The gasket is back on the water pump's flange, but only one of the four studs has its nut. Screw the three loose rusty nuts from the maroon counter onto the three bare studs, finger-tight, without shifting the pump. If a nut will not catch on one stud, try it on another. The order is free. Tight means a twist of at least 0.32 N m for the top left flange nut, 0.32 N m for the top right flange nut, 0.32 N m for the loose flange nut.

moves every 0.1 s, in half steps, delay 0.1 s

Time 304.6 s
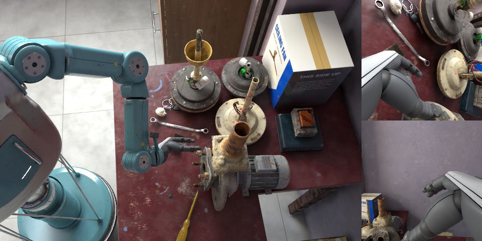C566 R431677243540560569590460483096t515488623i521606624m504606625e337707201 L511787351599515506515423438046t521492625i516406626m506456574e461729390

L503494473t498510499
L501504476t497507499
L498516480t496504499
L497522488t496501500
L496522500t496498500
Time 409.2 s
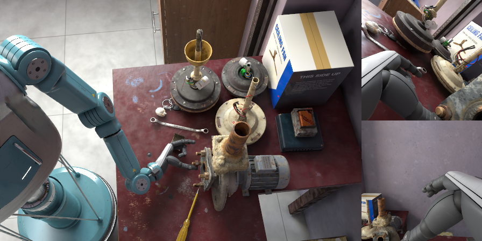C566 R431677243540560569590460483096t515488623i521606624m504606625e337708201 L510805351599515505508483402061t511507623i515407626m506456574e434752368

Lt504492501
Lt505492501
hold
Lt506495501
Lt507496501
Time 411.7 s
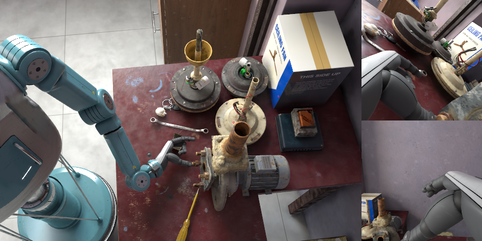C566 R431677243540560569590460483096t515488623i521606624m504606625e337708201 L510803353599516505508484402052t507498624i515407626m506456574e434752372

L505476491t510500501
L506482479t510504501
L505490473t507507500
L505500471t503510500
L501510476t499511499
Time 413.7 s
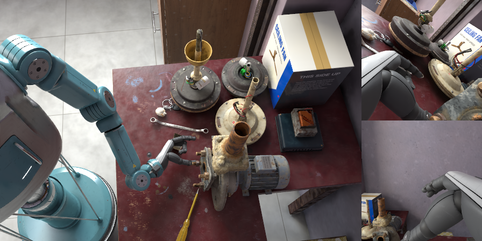C566 R431677243540560569590460483096t515488623i521606624m504606625e337707201 L510801351598517505508486401043t501489623i515407626m506456574e435752370

L507502477t528513501
L508508483t528517500
L509508491t527520498
L508506503t523522497
L508502513t520519496
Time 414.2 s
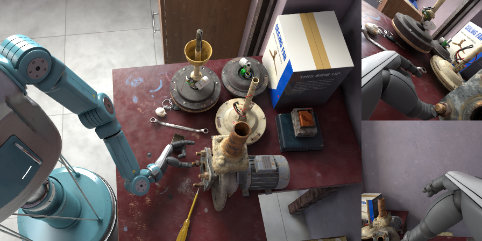C566 R431677243540560569590460483096t515488623i521606624m504606625e337707201 L510805349599516505507485401049t516495625i515407626m506456574e435752366

L506494519t517512497
L503486524t513503499
L503480524t511496500
L505476522t510490501
L506476515t507485502
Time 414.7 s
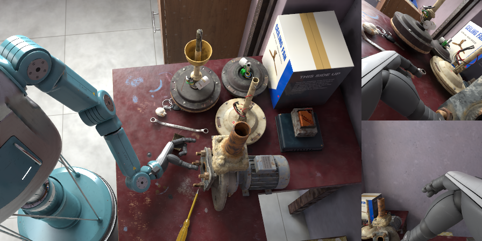C566 R431677242540560570590460483096t515488623i521606624m504606625e337707201 L511803352599515504507484401071t528517621i515407626m506456574e435752371

L506482499t501486502e495502511
L504486483t490492502e497502494
L501492476t487496502e500500484
L501500476t488499501
L500510480t491500500
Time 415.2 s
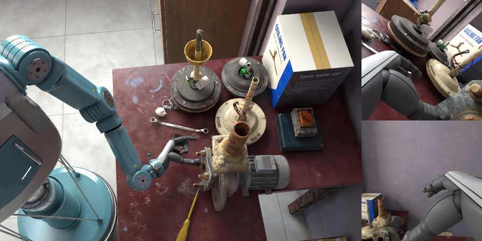C566 R431677243540560569590460483096t515488623i521606624m504606625e337707201 L512799350599515505508483402054t521500624i515407626m506456574e435752370

L500516486
L497522494t494499500
L495522507t494498500
L496518515
L499512522t498496501
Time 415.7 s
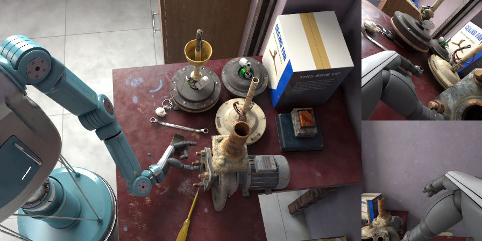C566 R431677243540560569590460483096t515488623i521606624m504606625e337708201 L511804348599515505508483402057t514504624i515407626m506456574e434752365

L499506524t499494501
L500500516
L501498508t503493501
Lt504495501
L500498502t505495501
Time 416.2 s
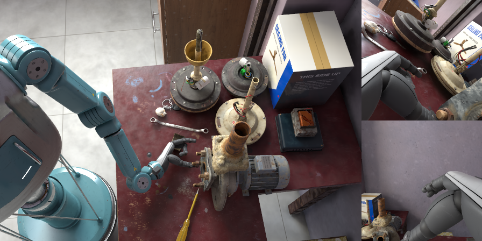C566 R431677243540560569590460483096t515488623i521606624m504606625e337707201 L511805352599515505508483402054t511500624i515407626m506456574e434752368

Lt506497501
Lt506497500
Lt507499500
hold
L499494506t507501500
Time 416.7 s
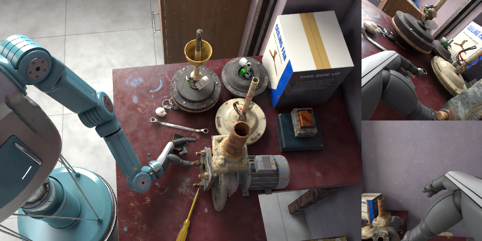C566 R431677243540560569590460483096t515488623i521606624m504606625e337707201 L511805352599515505508484402051t513497624i515407626m506456574e434752368

L497486512
L499478512t508502500
L502474502t508504500
L505478489t508506500
L504484481t504507500
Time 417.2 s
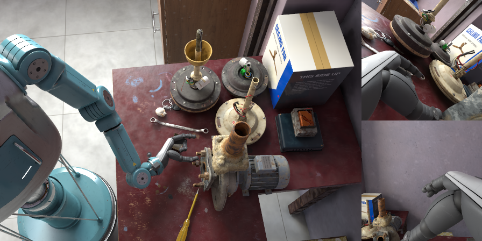C566 R431677243540560569590460483096t515488623i521606624m504606625e337707201 L511800354599515506508484402049t519495625i515407626m506456574e434752373

L503492475t500508500
L501500476t496504500
L499508478t495500500
L498516482t494498500
L497520492
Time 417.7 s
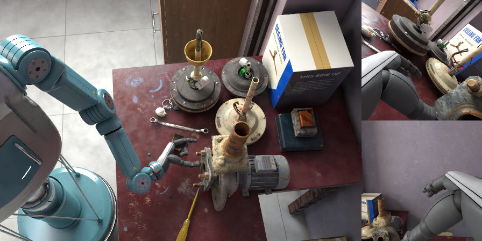C566 R431677243540560569590460483096t515488623i521606624m504606625e337707201 L511800348599515505508483402056t518502625i515407626m506456574e435752368

L496524502
L495522513t496497500
L498514518t498496500
L499506524t499495500
L499496528t500494500
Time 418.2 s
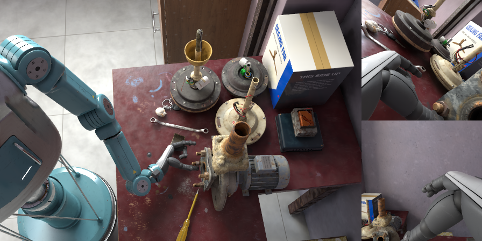C566 R431677243540560569590460483096t515488623i521606624m504606625e337707201 L511805350599515505508483402058t513504624i515407626m506456574e434752367

L501488524t502493501
L502480518t505494501
L505476505t507496501
L507474493t509499501
L506480481t509504500
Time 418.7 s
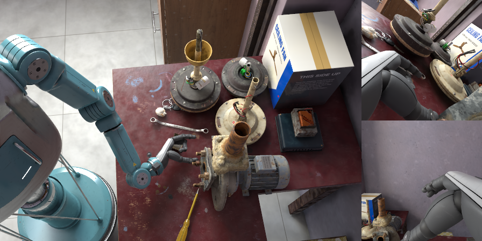C566 R431677243540560569590460483096t515488623i521606624m504606625e337707201 L511801354599515505508484402047t511493624i515407626m506456574e434752373

L505488475t507507500
L503500471t503509499
L499508472t500510499
L498516480t497508499
L497522492t496505500
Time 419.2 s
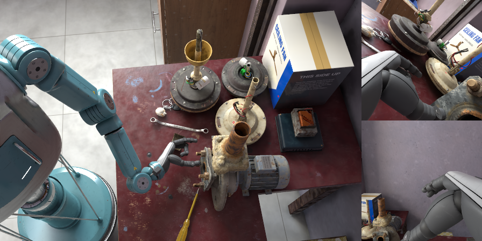C566 R431677243540560569590460483096t515488623i521606624m504606625e337707201 L512800348599515505508483402054t521500624i515407626m506456574e435752368

L496524502t495503500
L497520510t496500500
L498512518t496498500
L497506525t497495501
L501496524t499495501
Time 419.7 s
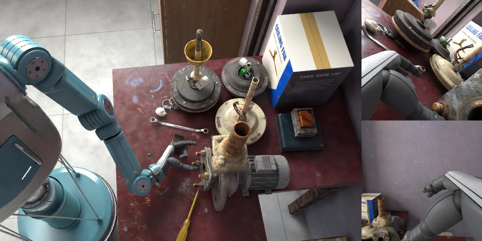C566 R431677243540560569590460483096t515488623i521606624m504606625e337707201 L511805350599515505508483402060t513506623i515407626m506456574e434752367

L501488522t502493501
L502480516t504492501
L505474507t508492502
L507474495t511495502
L508476483t513500501
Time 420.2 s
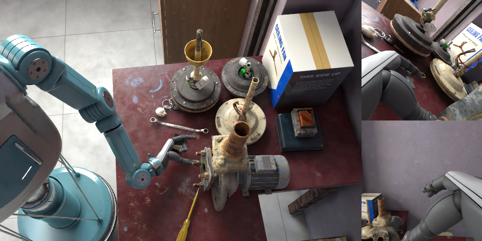C566 R431677243540560569590460483096t515488623i521606624m504606625e337707201 L511801354599516505508484402048t507494624i515407626m506456574e434752373

L507486473t511505500
L504496469t507509499
L501508474t502511499
L498516480t498510499
L497520490t496506499
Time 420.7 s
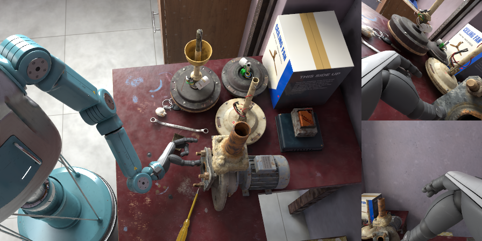C566 R431677243540560569590460483096t515488623i521606624m504606625e337707201 L512800349599515505508483402053t522499624i515407626m506456574e435752368

L496524500t495504500
L497520512t494501500
L498514518t495498500
L499506524t496496500
L499498526t497493501
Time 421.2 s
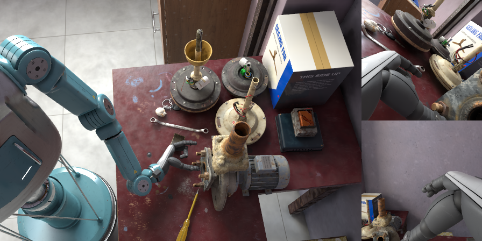C566 R431677243540560569590460483096t515488623i521606624m504606625e337707201 L511805350599515505508483402061t515507623i515407626m506456574e435752367

L501488524t500493501
L502478518t504493501
L505474507t507493502
L507474495t511495502
L508476483t513500501
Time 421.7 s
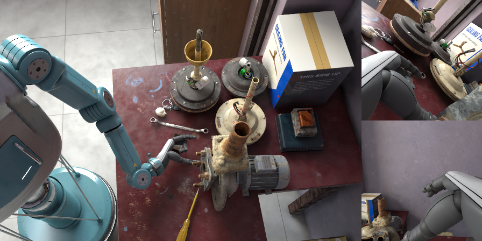C566 R431677243540560569590460483096t515488623i521606624m504606625e337707201 L511802354599516505508484402049t506495624i515407626m506456574e434752373

L507482473t513505500
L504494469t508509499
L501508472t503512499
L500516480t498511499
L499520490t496509499
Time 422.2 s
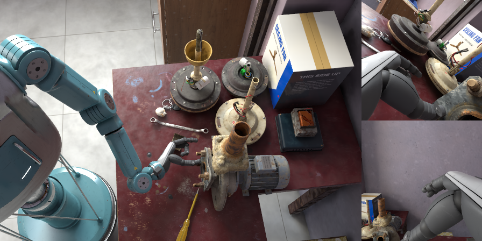C566 R431677243540560569590460483096t515488623i521606624m504606625e337707201 L512800348599515505508483402052t523498624i515407626m506456574e435752367

L496520502t495505499
L497520512t494502500
L496514519t494498500
L499506522t495496501
L498502518t497494501
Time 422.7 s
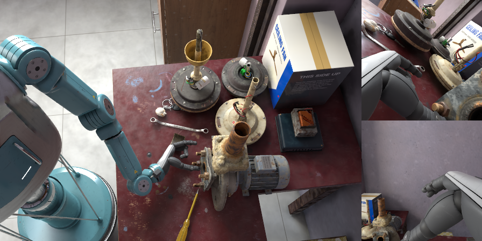C566 R431677243540560569590460483096t515488623i521606624m504606625e337707201 L511805350599515505508483402061t515507623i515407626m506456574e435752367

L499500512t500492501
Lt502491501
Lt503491501
Lt504493501
Lt505494501
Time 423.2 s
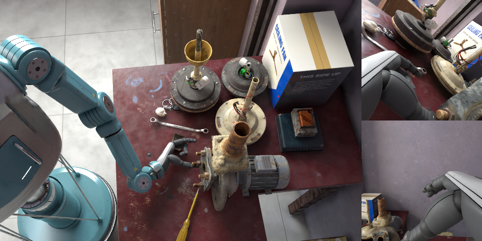C566 R431677243540560569590460483096t515488623i521606624m504606625e337707201 L511805352599515505508483402055t511501624i515407626m506456574e435752367

Lt506496501
hold
L501494506t506498501
L502486514t506499501
L503480512t507500501
